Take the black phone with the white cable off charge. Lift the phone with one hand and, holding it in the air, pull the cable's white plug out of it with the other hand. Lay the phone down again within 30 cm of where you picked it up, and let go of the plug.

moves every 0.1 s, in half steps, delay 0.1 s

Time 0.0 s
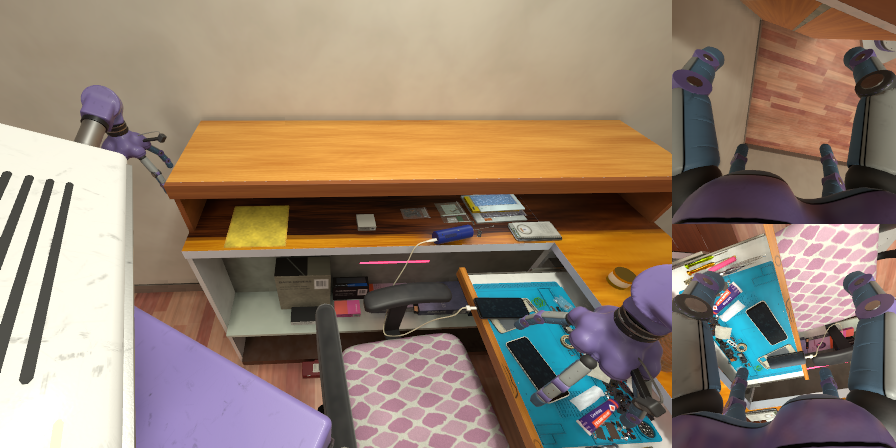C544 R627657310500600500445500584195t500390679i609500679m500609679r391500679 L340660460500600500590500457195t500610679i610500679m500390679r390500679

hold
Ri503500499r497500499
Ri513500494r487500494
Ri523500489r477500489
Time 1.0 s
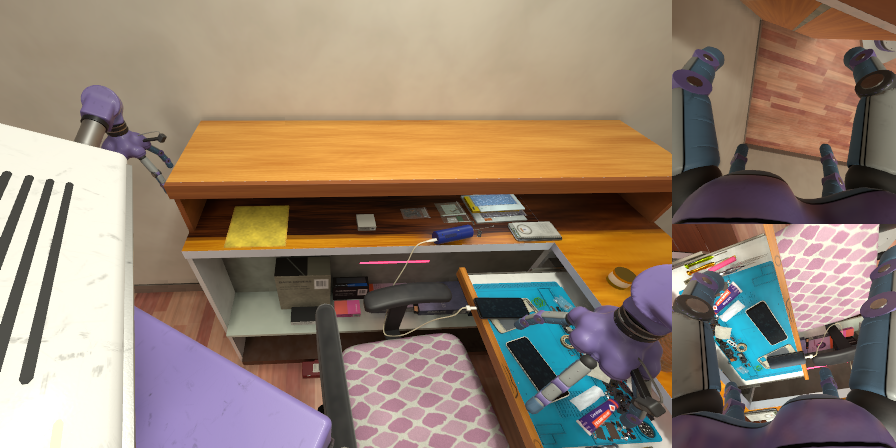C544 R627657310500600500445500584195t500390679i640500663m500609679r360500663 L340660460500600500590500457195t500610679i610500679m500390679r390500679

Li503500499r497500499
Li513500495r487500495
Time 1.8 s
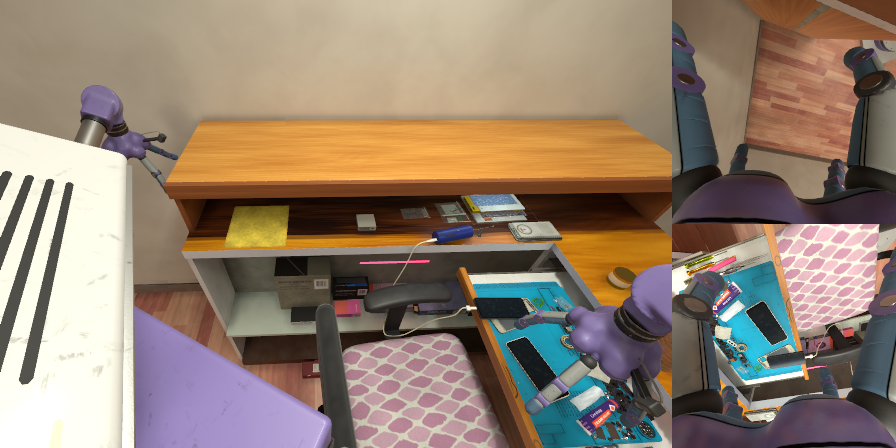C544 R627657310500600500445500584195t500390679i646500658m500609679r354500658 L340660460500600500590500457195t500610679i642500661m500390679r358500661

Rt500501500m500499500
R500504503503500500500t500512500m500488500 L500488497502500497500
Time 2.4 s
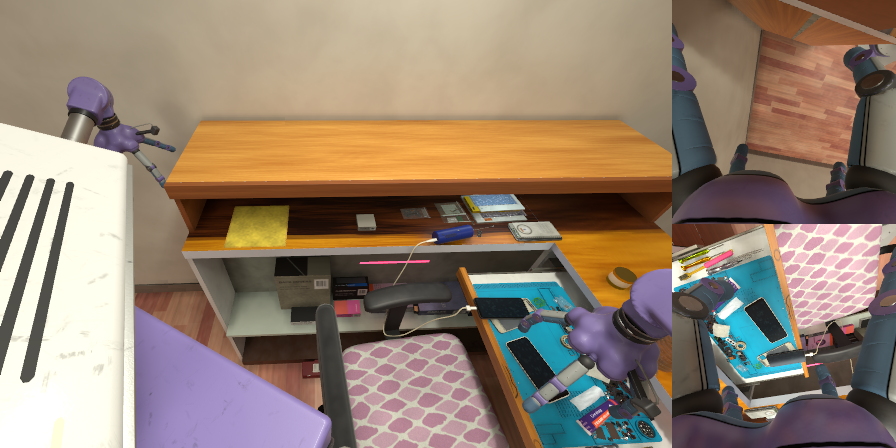C544 R627659312500600504445497584172t500404679i646500658m500595679r354500658 L340652458507600503589495455195t500610679i646500658m500390679r354500658

R510530524517498500500t500505500m500488500 L515398469509508477500
R508536530518500498500t500507500m500489500 L525400464507508476500
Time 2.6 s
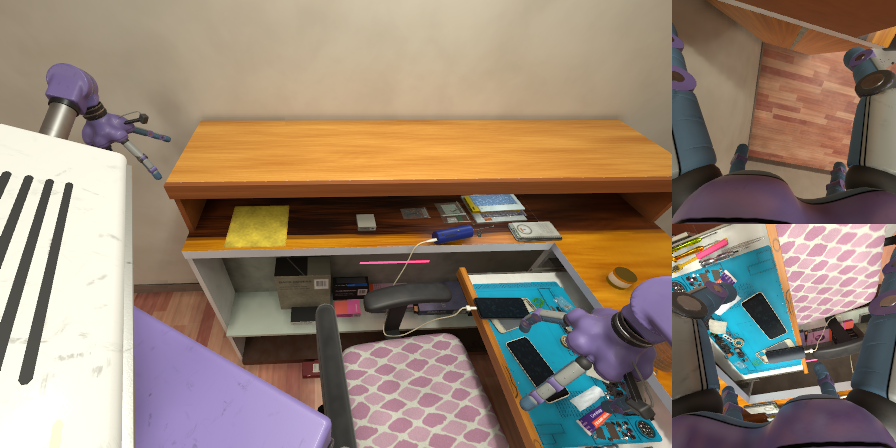C544 R628662314500600509444492583161t500407679i646500658m500588679r354500658 L342641455514599506587490452195t500610679i646500658m500390679r354500658

R509538533520500499500t500508500m500489500 L536402462504506476500
R509540536520500499500t500508500m500488500 L553414464503506478500
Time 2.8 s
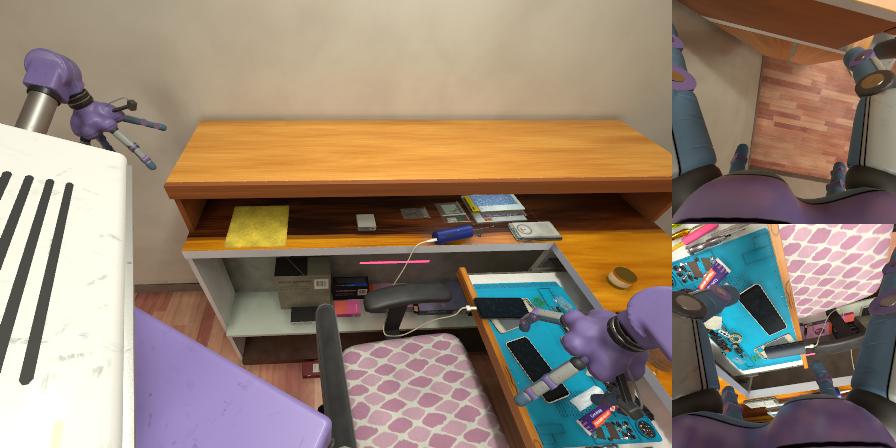C544 R629667318500598518444485582147t500413679i646500658m500580679r354500658 L346628451524597508585483449195t500610679i646500658m500390679r354500658

R511542537521500498500t500508500m500488500 L571424465502506480500t500499500m500501500
R510542539521500498500t500508500m500488500 L583438465501504481500t500488500m500512500
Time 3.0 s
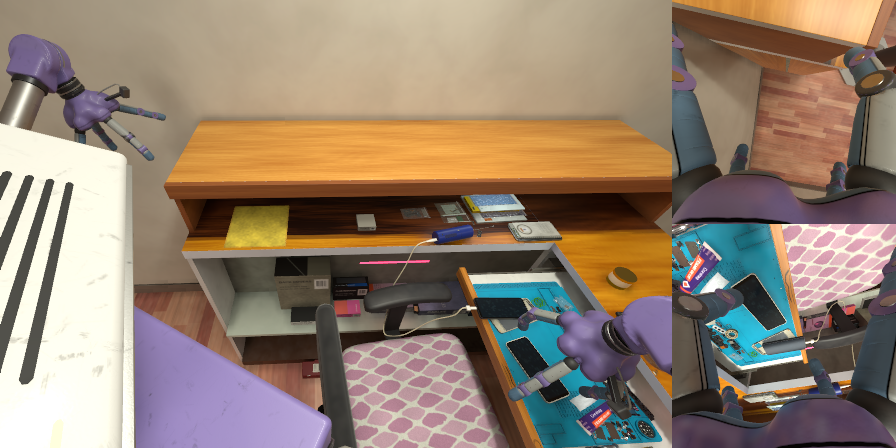C544 R630671322500597525444479580134t500418679i646500658m500572679r354500658 L354620447531595509582478447195t500609679i646500658m500390679r354500658

R508542540521500498500t500508500m500488500 L589446467499504480500t500488500m500512500
R507542542521502498500t500508500m500488500 L595454466499504480500t500490500m500511500
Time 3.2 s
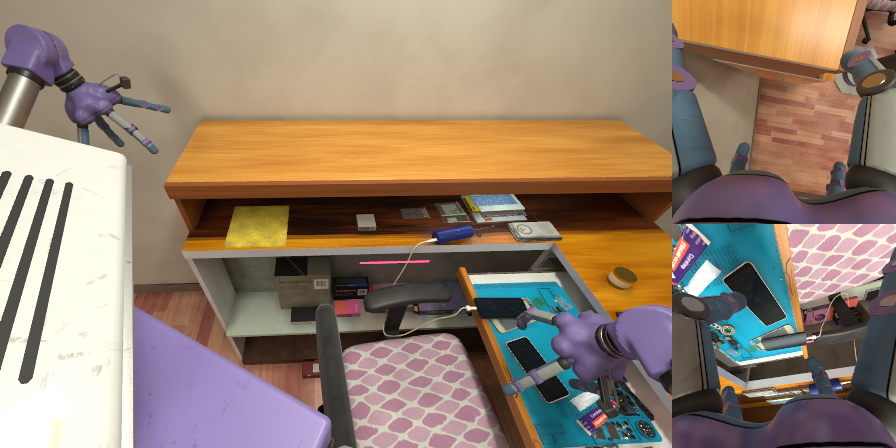C544 R631675326500595532444473578121t500424679i646500658m500565679r354500658 L363614444537593509580473446179t500599679i646500658m500400679r354500658

R506542543520502497500t500508500m500495500 L598460469498502482500t500494500m500511500
R506538543515504496500t500511500m500496500 L599464467500502483500t500495500m500511500
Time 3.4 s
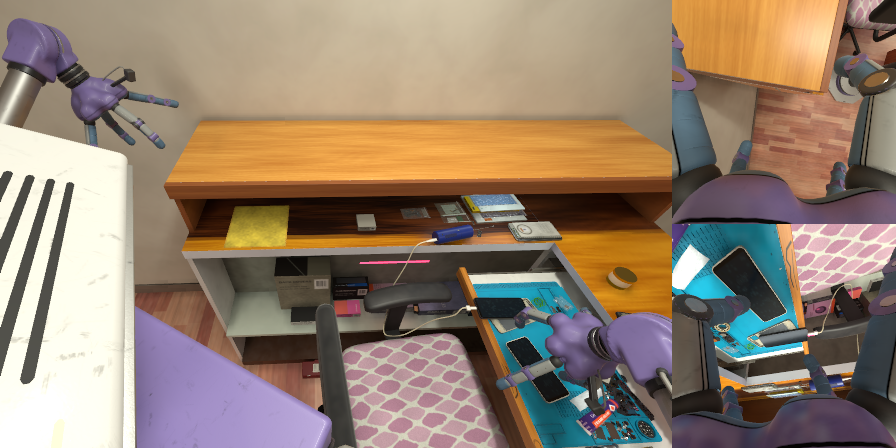C544 R631678330501593537444469577112t500427679i646500658m500560679r354500658 L371611441541591509578470446173t500596679i646500658m500404679r354500658

R508534545511504495500t500512500 L602468466498504482500t500495500m500511500
R505530545506506495500t500507500m500499500 L600472465498504482500t500493500m500511500
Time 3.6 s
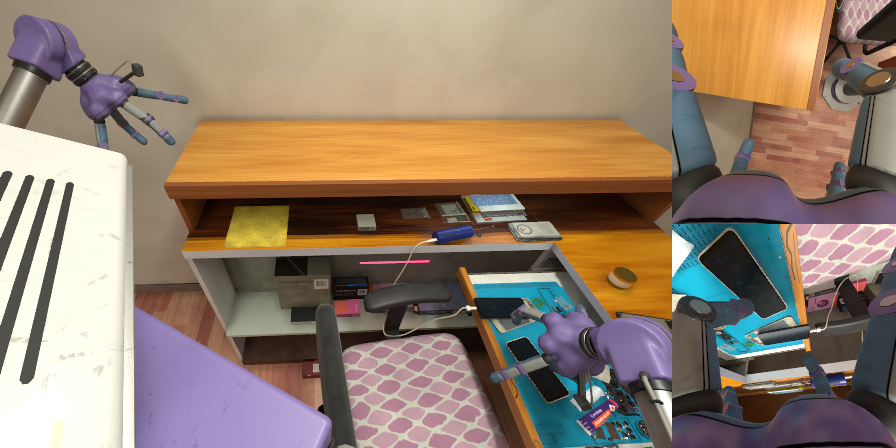C544 R632683336503590543445466576102t500437679i646500658m500558679r354500658 L384606436547588508576464445159t500592679i646500658m500413679r354500658

R504528547502508494500t500509498i498500502m500484496r502500502 L602476469498506482500t500492500m500511500
R503524548496508495500t500504500i500500499m500499500r500500499 L604480470499506480500t500492500m500511500
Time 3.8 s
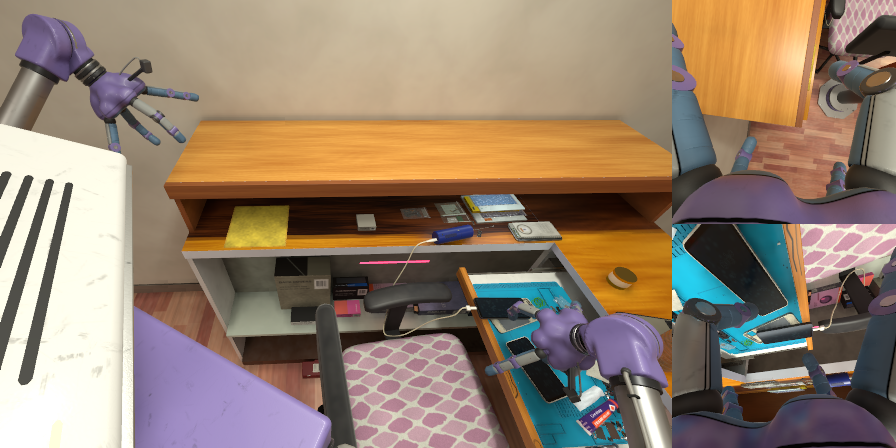C544 R633685339504590543446466577098t500439679i646500658m500557679r354500658 L392604434551586507573461444150t500588679i646500658m500418679r354500658

R503522551492510494500t500511498i498500502m500486497r502500502 L606484472499506480500t500492500m500511500
R502518553490510493500t500500501i502500498m500507502r498500498 L604488470499506480500t500492500m500512500
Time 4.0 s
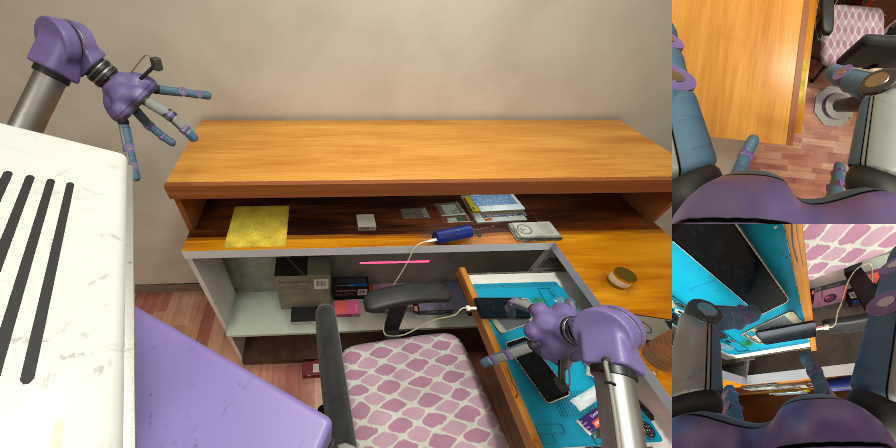C544 R633688346507591541448469579085t500445678i643500660m500550678r357500660 L406602430558581505568455443135t500582679i646500658m500427679r354500658

R504518554487512494500i504500496 L607486470498506479500t500492500m500512500
R502516553485512494500i503500497 L606488472498508479500t500492500m500512500
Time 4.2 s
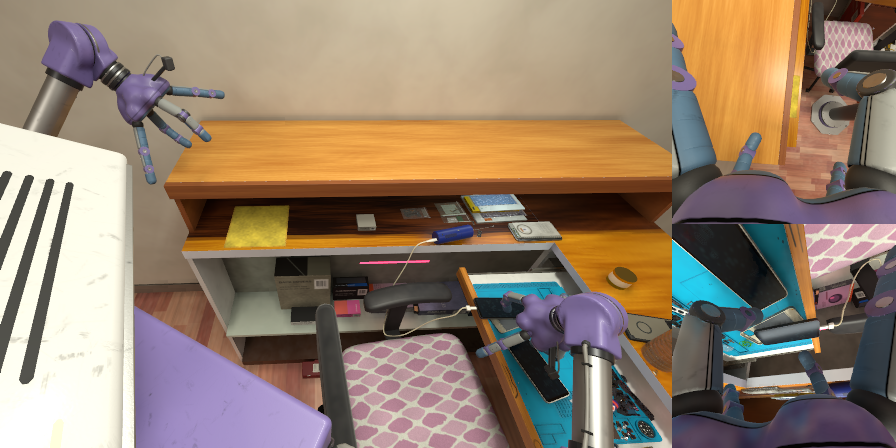C544 R633690350510592538450472582085t500446678i643500660m500551678r357500660 L415601427562578504565451442126t500578679i646500658m500432679r354500658

R499514553482512495500i503500497 L607492473498508479500t500492500m500512500
R498512552482512495500i504500496m500501500 L606494474498510479500t500490500m500512500
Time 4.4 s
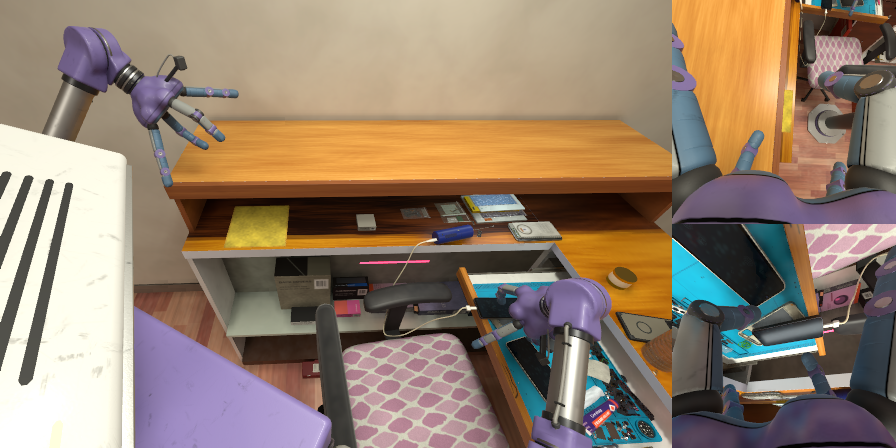C544 R634692355513594532453477585092t500444679i643500660m500556679r356500660 L426599424568574502560446440113t500573679i646500658m500439679r354500658

R499510550482512495500 L606494474498510479500t500488500m500513500
R498510545481510496500 L608494475497510480500t500488500m500513500
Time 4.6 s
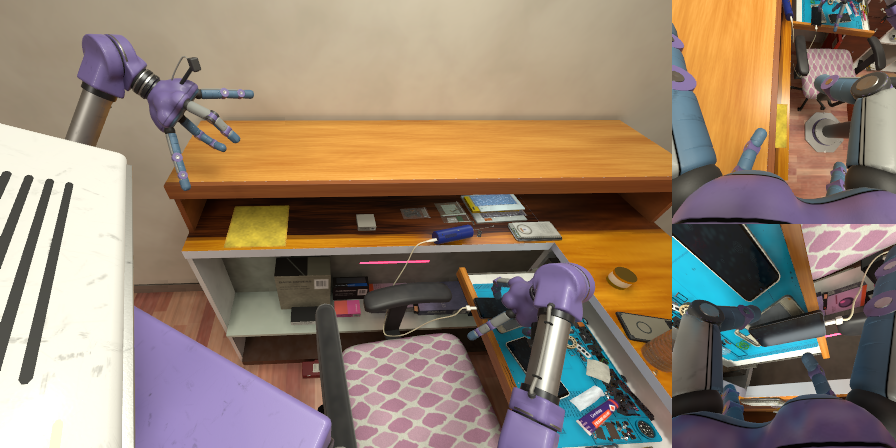C544 R633693361515595526456483588093t500444679i643500660m500556679r356500660 L437598421573568499554442439100t500566679i646500658m500447679r354500658

R498508540482510497500 L607494477497510480500t500487500m500513500
R497508535485510497500i503500497 L604492478497512480500t500487500m500513500
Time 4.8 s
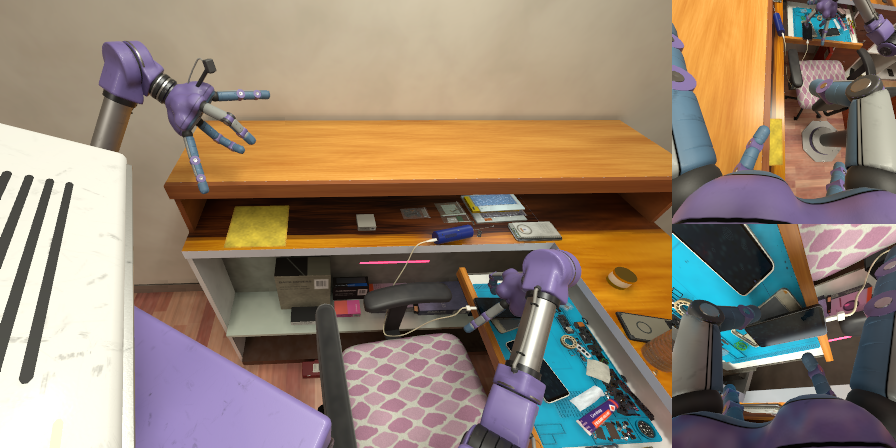C544 R633694365516597518459490591093t500444679i643500660m500556679r356500660 L449598418577563495547438438083t500558679i646500658m500455679r354500658

R497506529488508496500 L600492480495512482500t500487499m500513499
R496504524490506498500 L586494485498510486500t500487499m500513499
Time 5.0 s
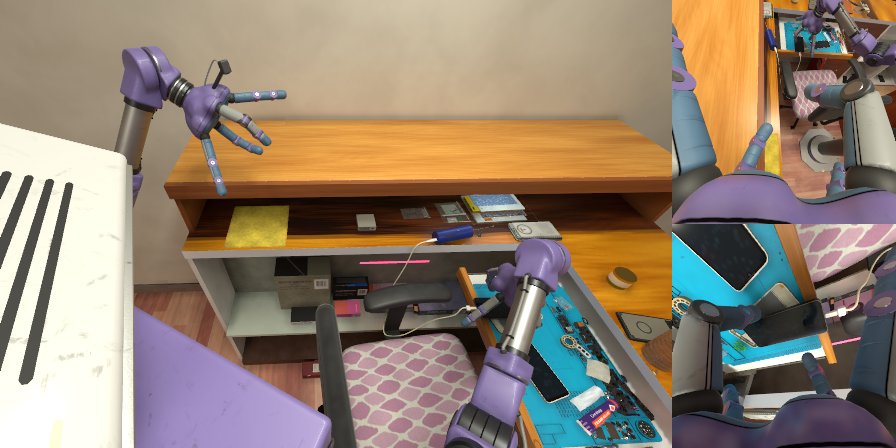C544 R633695369518598513462495592093t500444679i643500660m500556679r356500660 L460597416581558490540434437067t500549679i646500658m500463679r354500658

R496502517492504497500 L565494487498508489500t500487500m500506500
R496500509i503500497 L539496490t500489500m500505500
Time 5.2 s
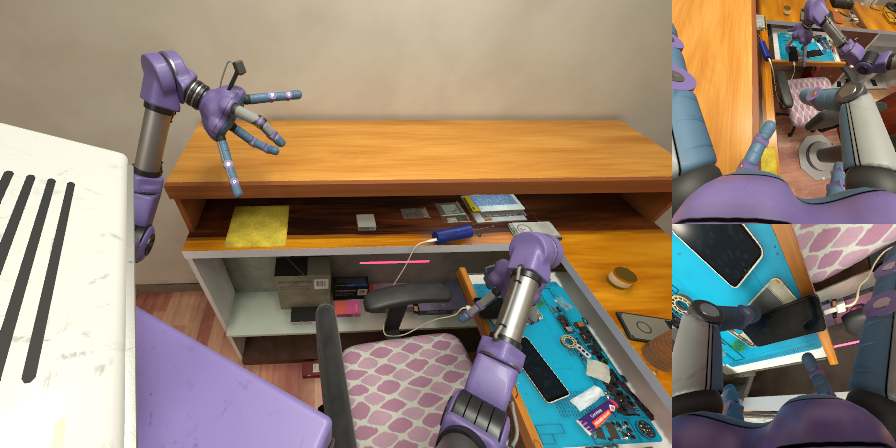C544 R633695371519598509464498593093t500444679i642500661m500556679r356500660 L469596414583554487535431436051t500541679i646500658m500470679r354500658

R498500506498500499500 L515498496500502497500t500488500
Lt500496498i499500501m500509497r501500501
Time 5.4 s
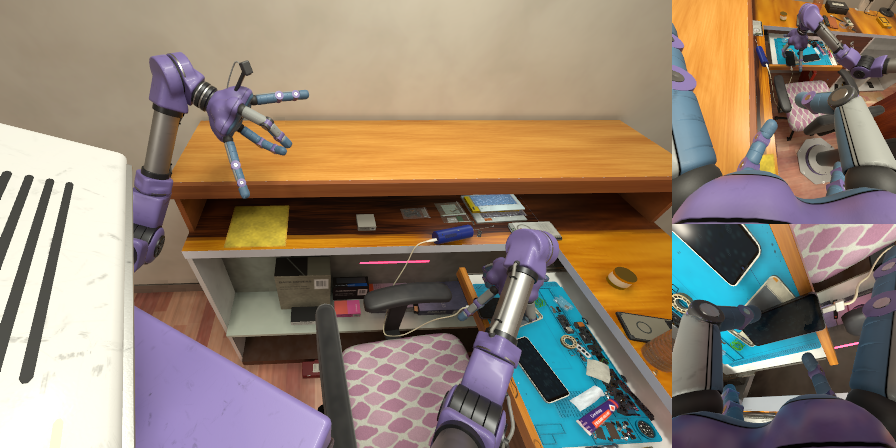C544 R632696372519598508464500593093t500444679i642500661m500556679r356500660 L472596413584553485533430436039t500532679i646500658m500473679r354500658

R500500500i503500497 Lt500486493i496500504m500523488r504500504
Lt500495498i499500501m500507497r501500501
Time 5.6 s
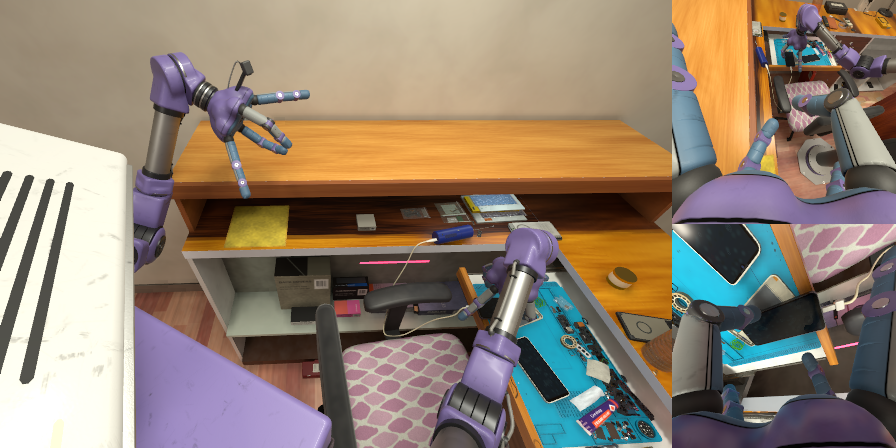C544 R632695372519598507464500593093t500444679i641500662m500556679r356500660 L472596413584552485532430436032t500529677i646500658m500477677r354500658

Ri503500497 Lt500488496i497500502m500512493r503500502
R500504500i503500497 Lt500505505i503500497m500486507r497500497
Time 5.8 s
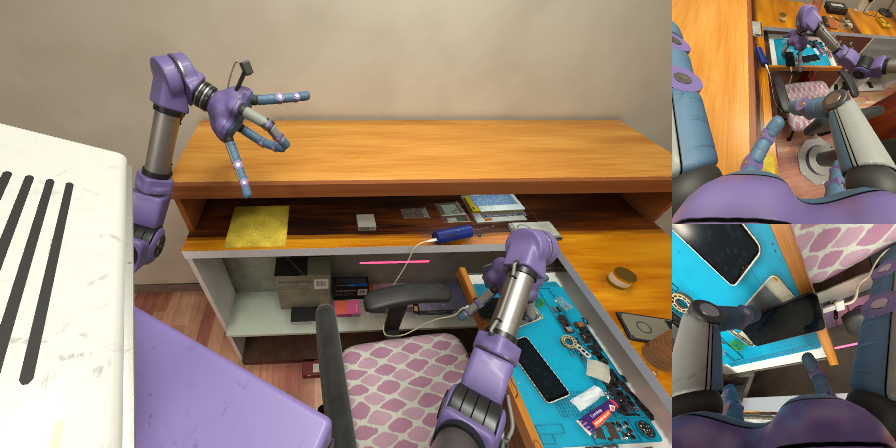C544 R632696372519598508464500593093t500444679i640500663m500556679r356500660 L472596413584552485532430436014t500521675i643500661m500487672r357500661

R500518500i503500497 Lt500506504
R500534500i506500494 Lt500507504i503500497r497500497
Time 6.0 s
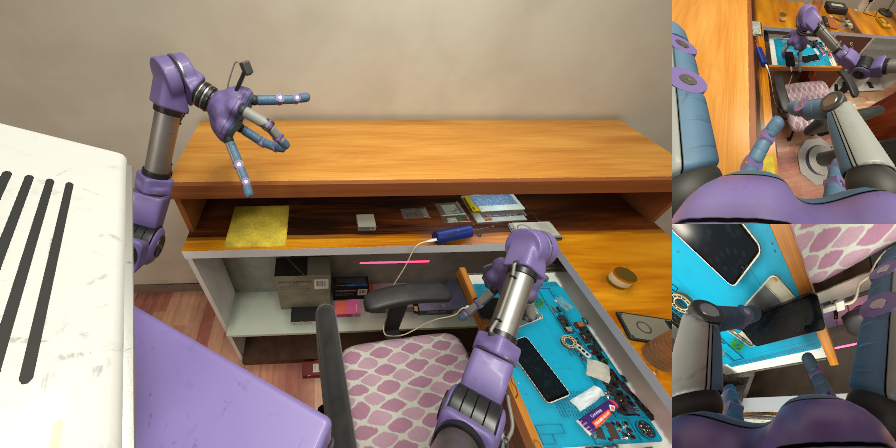C544 R632697372519598508464500593093t500444679i639500664m500556679r356500660 L472596413584552485532430436026t500525678i642500661m500479677r358500661

R500544500 Li505500496r495500496
R500546500
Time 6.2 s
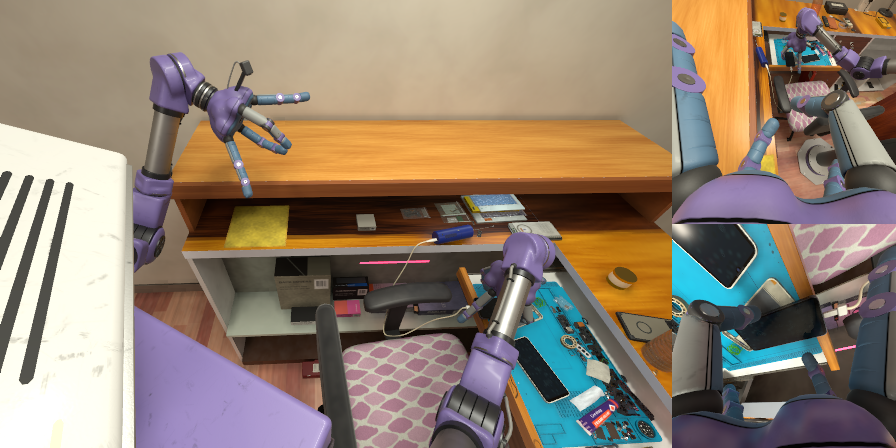C544 R632700372519598507464500593093t500444679i639500664m500556679r356500660 L472596413584552485532430436032t500527679i641500662m500475679r359500662

R498538499 Li505500496m500499500r495500496
R498528499 Li504500496r496500496
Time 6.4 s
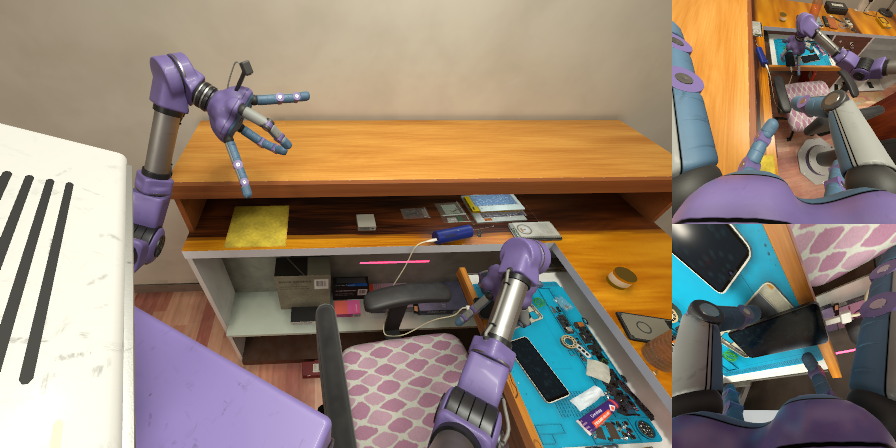C544 R632706372519598507464500593093t500444679i640500663m500556679r356500660 L472596413584552486532430436034t500527679i644500659m500474679r356500659

Li502500498r498500498
R500506500
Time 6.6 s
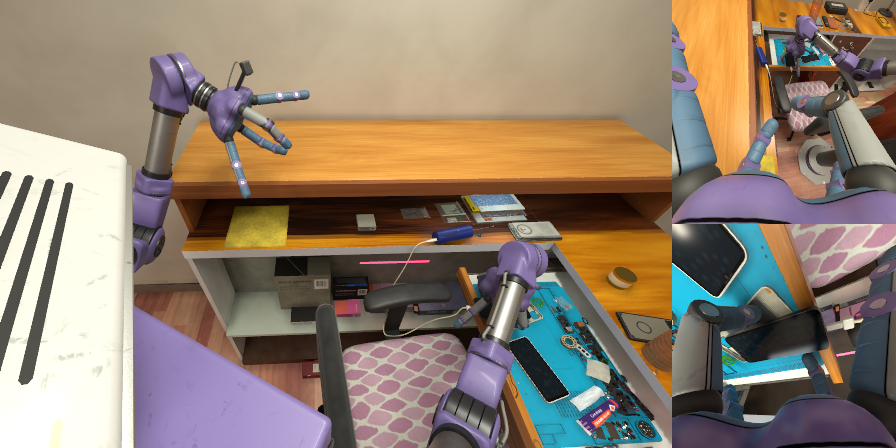C544 R632707372520598507464500593093t500444679i640500663m500556679r356500660 L472596413584552486532430436034t500527679i646500658m500474679r354500658

Rt500501500m500498500r498500498 L502500501
Rt500512500m500488500
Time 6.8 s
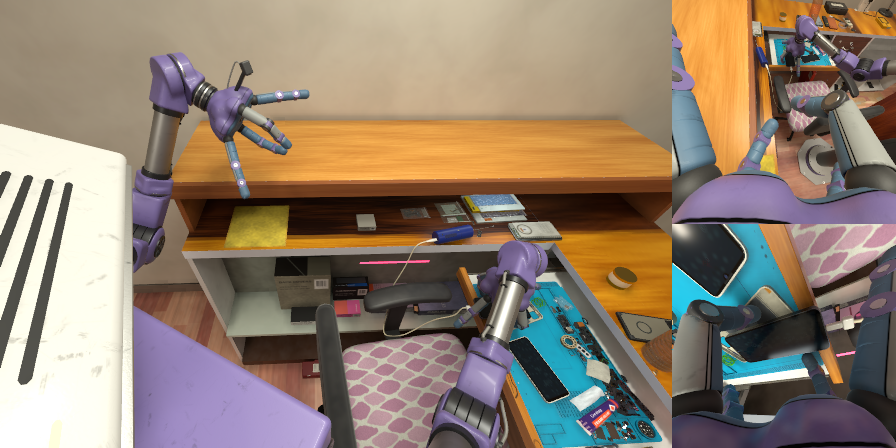C544 R632707372520598507464500593093t500444679i640500663m500556679r356500660 L472596413584552486532430436034t500527679i646500657m500474679r354500657

hold
Rt500512500m500487500
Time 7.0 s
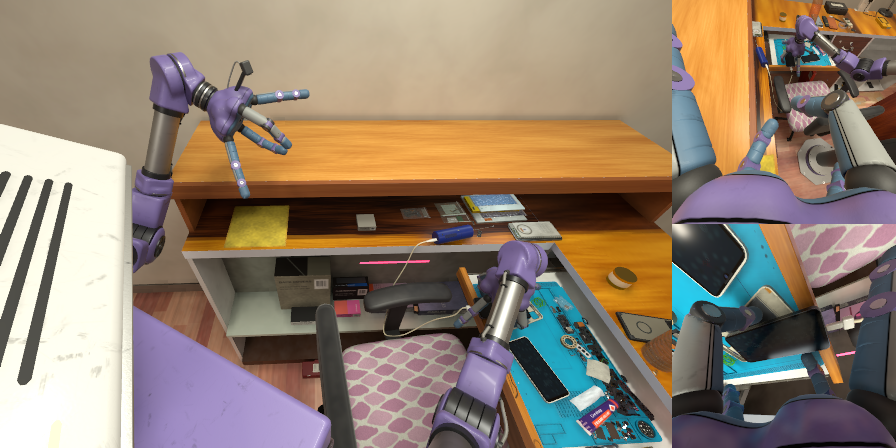C544 R632707372520598507464500593082t500449679i640500663m500551679r357500660 L472596413584552485532430436034t500527679i646500657m500474679r354500657

Rt500512500m500491500
Rt500508497i505500495m500487495r498500498
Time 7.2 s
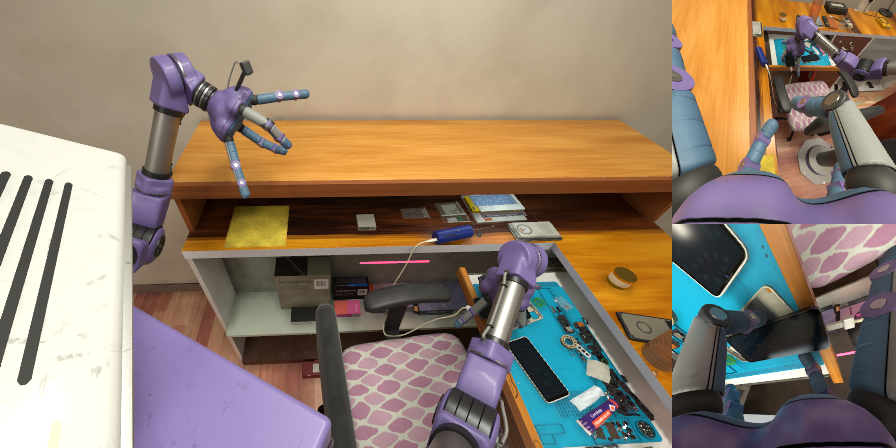C544 R632707372520598507464500593074t500454679i640500663m500548680r357500660 L472595413584552485532430436034t500527679i646500657m500474679r354500657

Rt500520491i502500498m500467485r501500501
Rt500532482i498500501m500450471r504500503
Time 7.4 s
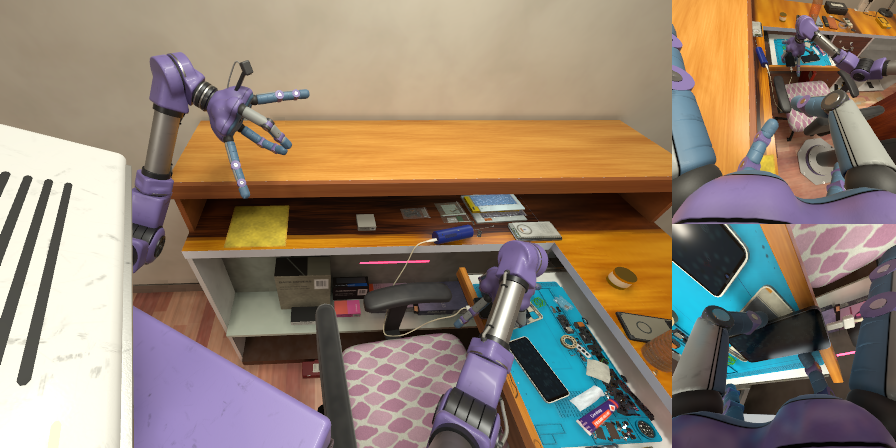C544 R632707372520598507464500593072t500456679i640500663m500547680r358500661 L472595413584552485532430436034t500527679i646500657m500474679r354500657

Rt500535482i495500504m500449470r507500506
Rt500535482i495500503r508500506
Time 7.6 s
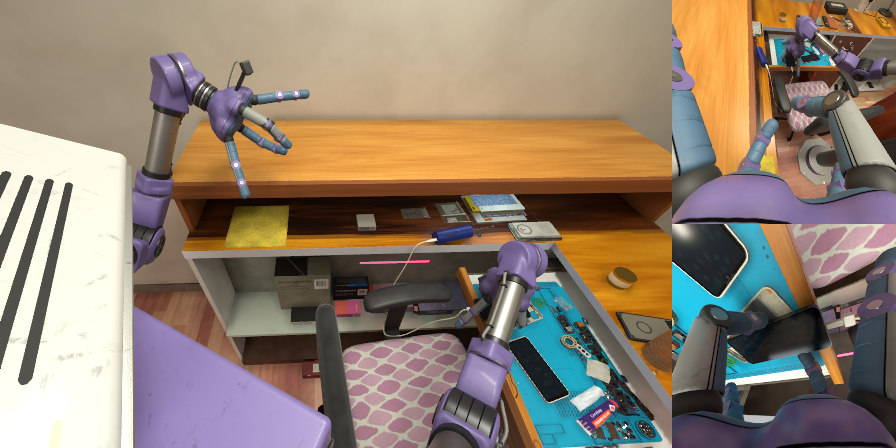C544 R632707371520598507464501593069t500457678i634500668m501545678r362500664 L472595413584552485532430436034t500527679i646500657m500474679r354500657

Ri497500502m498450471r508500506
Ri498500501r508500505
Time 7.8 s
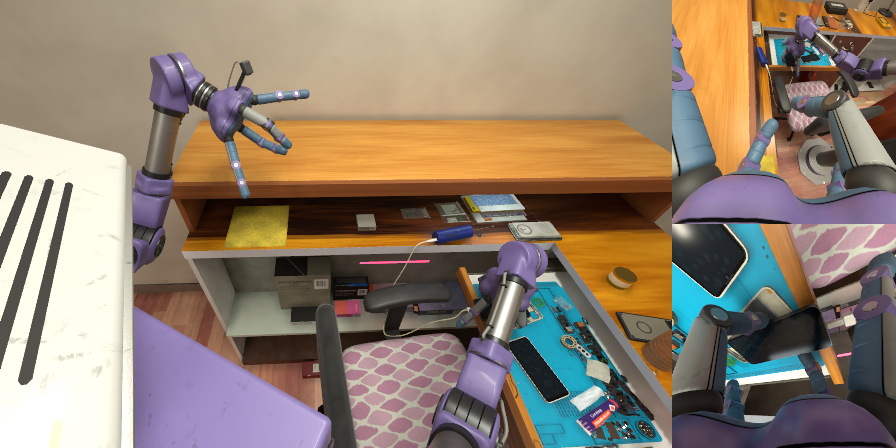C544 R632707371520598507464501593068t500457678i629500671m501545678r367500668 L472595413584552485532430436034t500527679i646500657m500474679r354500657

Rr506500504
Rr505500503
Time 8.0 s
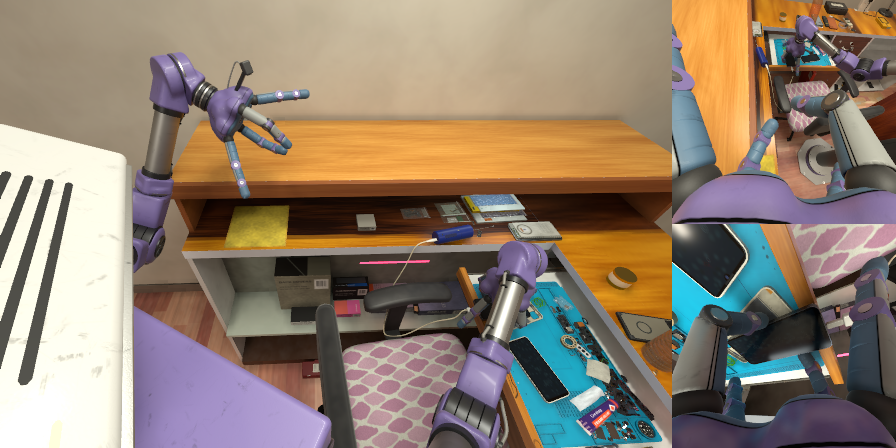C544 R632707371520598507464501593068t500457678i626500673m501545678r371500671 L472595413584552485532430436034t500527679i646500657m500474679r354500657

R497496500i504500498r505500503 L512504501
R496482502 L527508504498502499500
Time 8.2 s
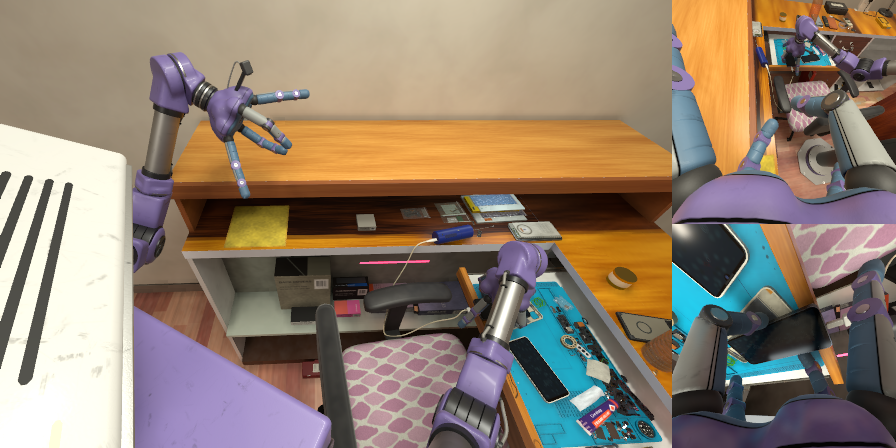C544 R632707371520598507464500593068t500457678i625500673m501545678r374500673 L473596413584552486532430436034t500527679i646500657m500474679r354500657

R495460507503500502500 L550510506498506496500
R489440512508502506500r503500501 L567514506498508496500
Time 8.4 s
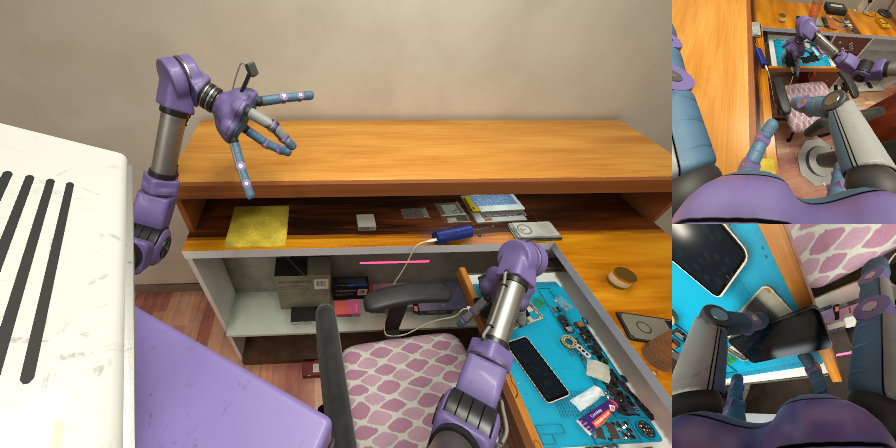C544 R632705372519598507464500593068t500457678i628500672m501545678r376500674 L476597414584552484531430436034t500527679i646500657m500474679r354500657

R479432517511502508500i499500501 L583518504497510498500
R468430524516502509500r503500501 L593520504497510498500
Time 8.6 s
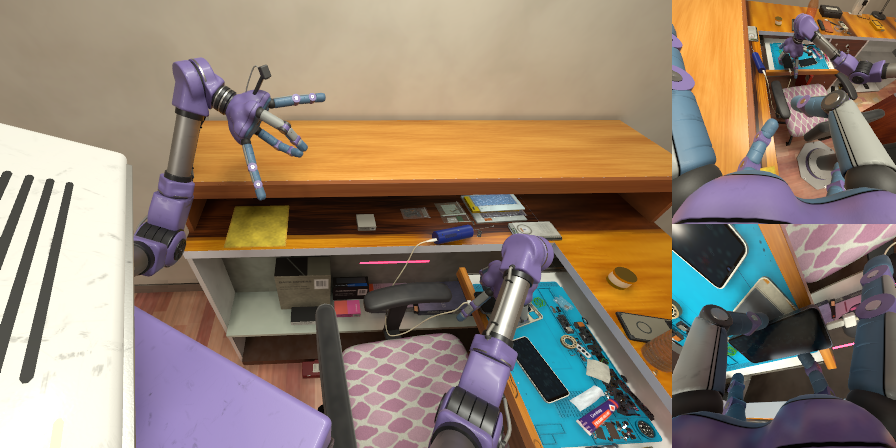C544 R629697374517598512465495593068t500457678i629500671m501545678r378500675 L486599414584550479527428436034t500527679i646500657m500473679r354500657

R462428530519502511500r504500502 L595518503497510500500
R460428528520502514500i501500499r505500502 L597516502496510502500
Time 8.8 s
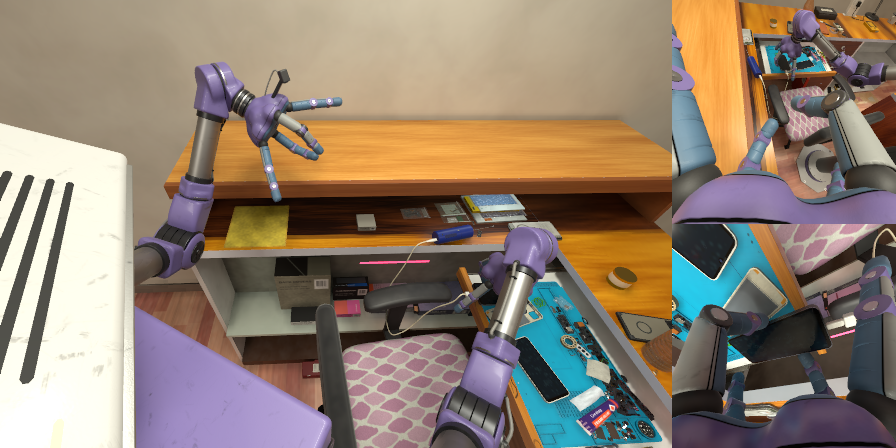C544 R625689377513597518466487593068t500457678i628500672m501545678r380500675 L496601415583549475524427436034t500527679i646500657m500473679r354500657

R460428528520500514500 L598516500495508504500
R459428530520500514500i500500499m498450471r503500501 L597516497494508505500
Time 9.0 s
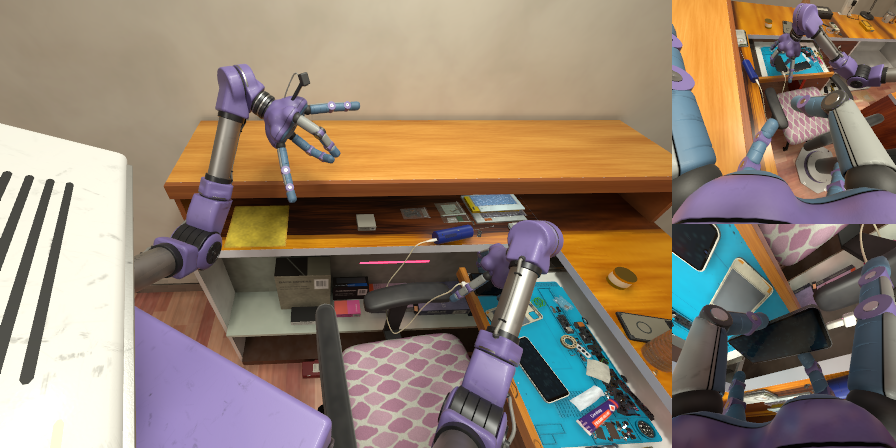C544 R621682380509596525467479592068t500457678i628500671m501545678r383500677 L507602415582550471522426436034t500527679i646500657m500473679r354500657

R459428530518502515500i497500502 L597514495494508508500
R459428527518502515500i494500503 L597516495495508511500
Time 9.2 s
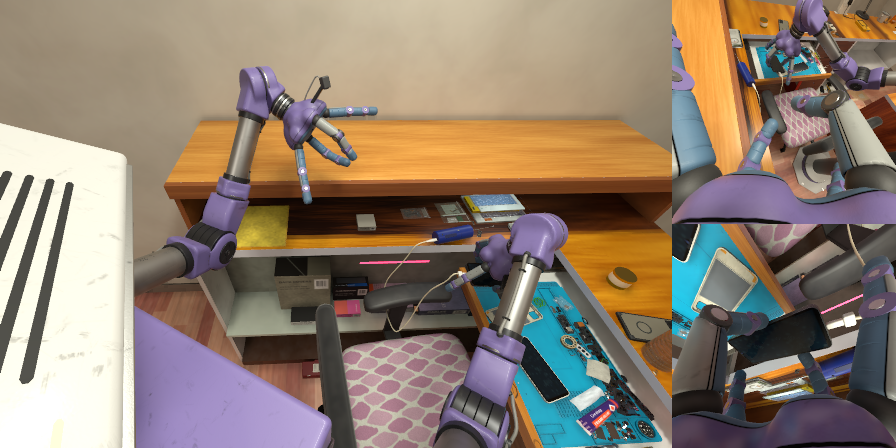C544 R618676383506595530468473591068t500457678i628500671m501545678r384500677 L514604414580551468522425437034t500527679i646500657m500473679r354500657

R459428527518500515500 L598516493494508513500
R460428526518500515500 L596514489492508514500
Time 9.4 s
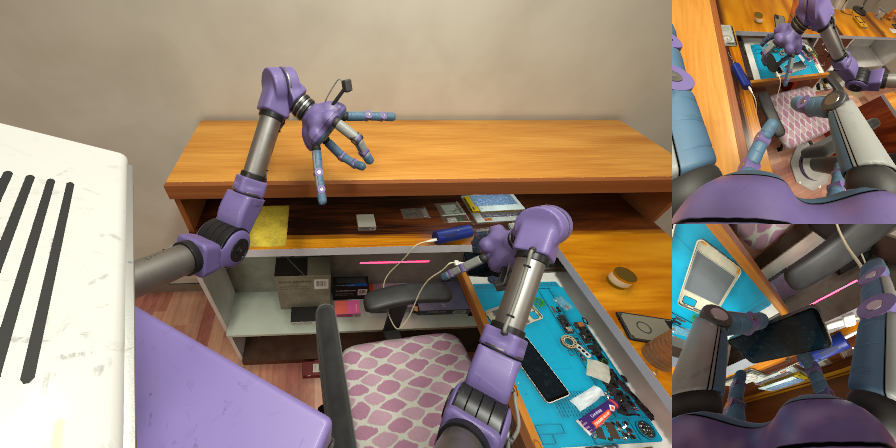C544 R613669386501593536471466589068t500457678i624500674m501545678r384500677 L524606414576553463523425438034t500527679i646500657m500473679r354500657

R460428526518502515500i496500502 L595516486493506517500
R458428524517502514500 L595518483493506517500
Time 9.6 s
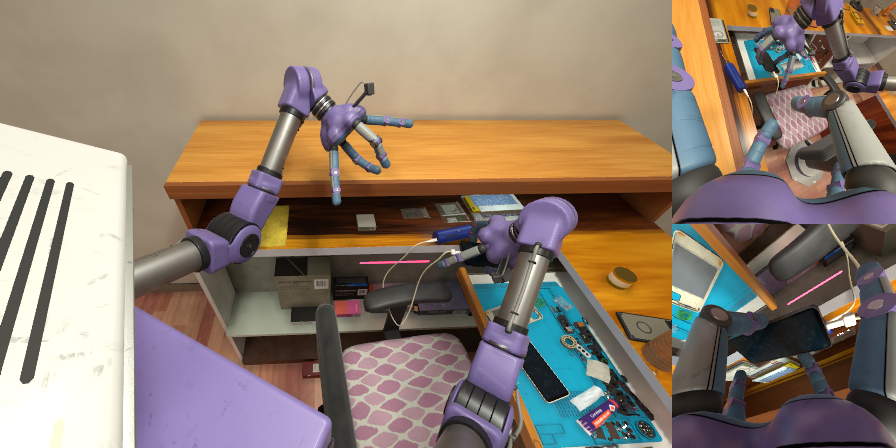C544 R608660389496590544474457586068t500457678i621500675m501545678r385500677 L537608412570557458526424440034t500527679i646500657m500473679r354500657

R459430523517500514500i496500502m498450471 L591520481492506519500
R461432521517500514500 L585522479493506520500
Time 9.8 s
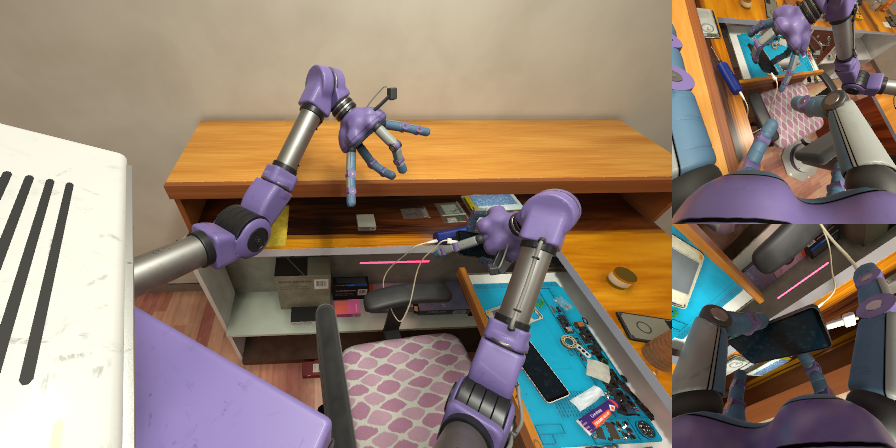C544 R603652392492587549476451584068t500457678i619500676m500545678r385500677 L547610409565560454529424442034t500527679i646500657m500473679r354500657

R462436520517502514500 L579526478495504518500
R462436520515502513500 L571530479494502515500
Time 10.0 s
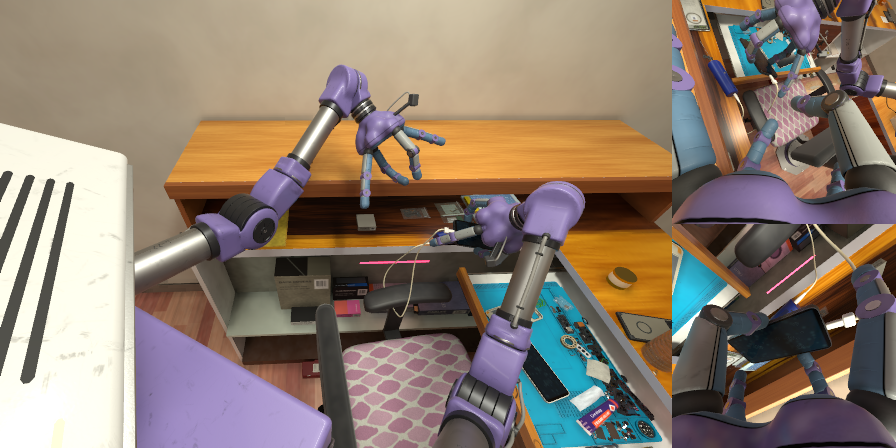C544 R599645394488583554480445581068t500457678i618500676m500545678r385500677 L555613406559564450533425443034t500527679i646500657m500473679r354500657

R466442517514500512500i498500500 L559532483494500513500
R474452513510500510500 L541528487496500509500
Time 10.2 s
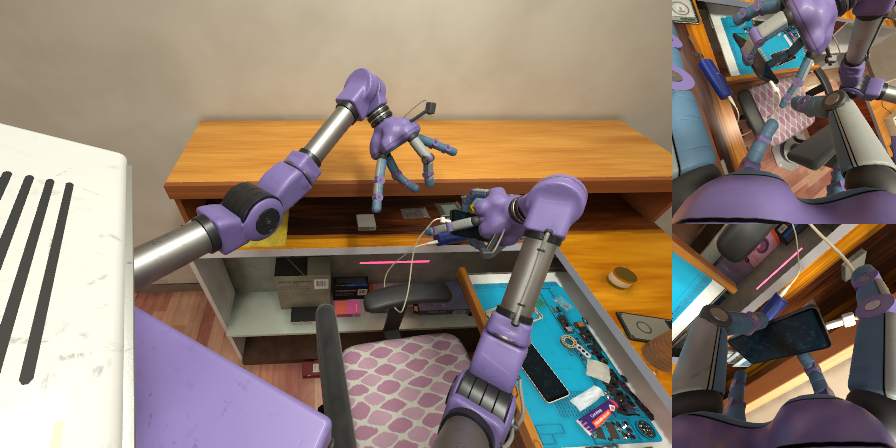C544 R596640396486581557482441579068t500457678i618500677m500545678r385500677 L560616404556565448536425444034t500527679i646500657m500473679r354500657

R483470507507500507500 L523520494498498506500
R492486504 L509510501
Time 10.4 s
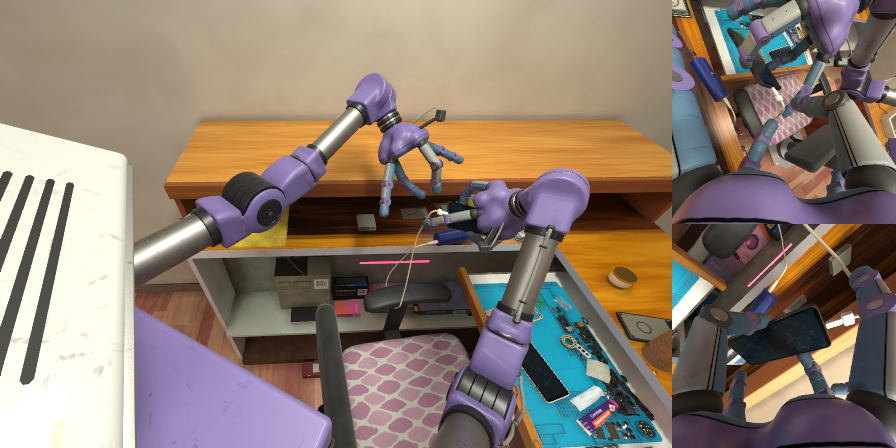C544 R593635397483578560484438577068t500457678i616500677m500545678r385500677 L564619402553566447538425446034t500527679i646500657m500473679r354500657

R499496502
Rm500450471
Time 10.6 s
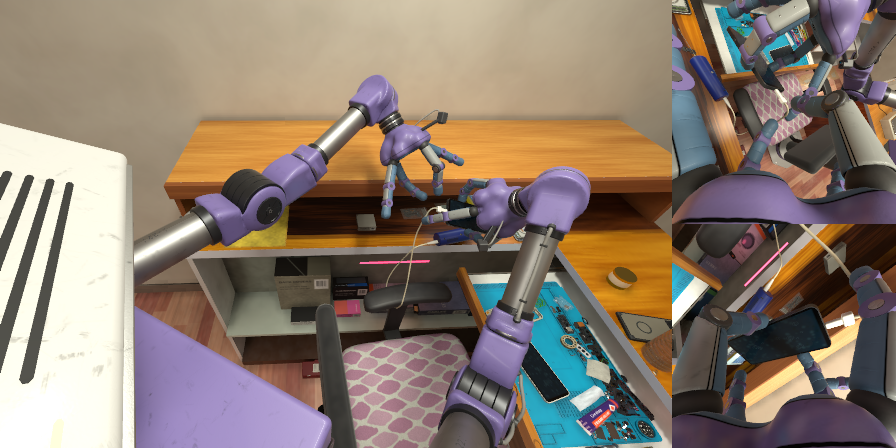C544 R593635398482578560485437576068t500457678i616500677m500545678r385500677 L565619403553566447539425446034t500527679i646500657m500473679r354500657

hold
hold
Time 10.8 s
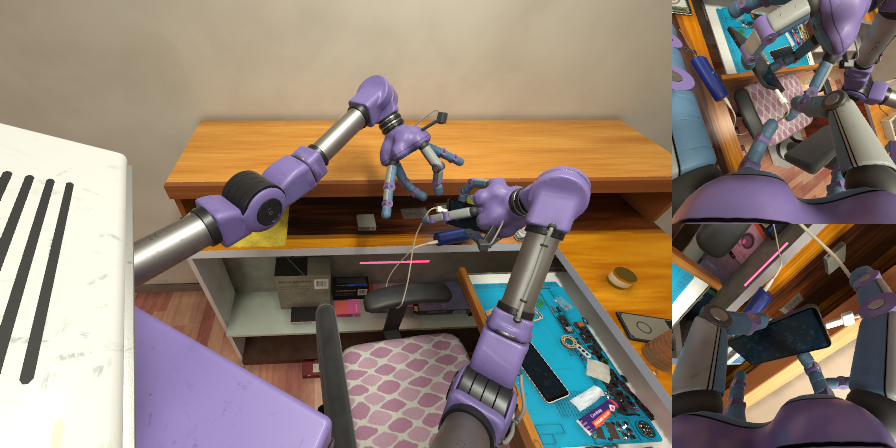C544 R593635398482578560485437576068t500457678i616500677m501544678r385500677 L565619403553566447539425446034t500527679i646500657m500473679r354500657

hold
L500498503
